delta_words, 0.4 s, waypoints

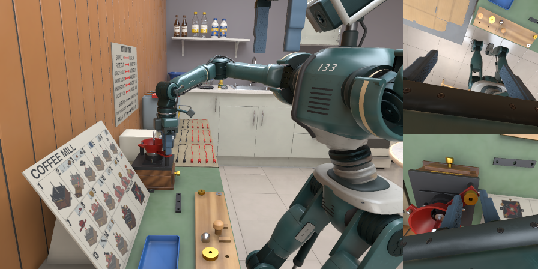R -116 315 934, -1 100 0, 36 0 -93, 31. L 112 -25 451, 0 100 0, -16 0 99, 110. Base. Camera 1224, 1 26 96, 100 -3 0

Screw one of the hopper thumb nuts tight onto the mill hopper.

R right 0 ccw 10 L down 1
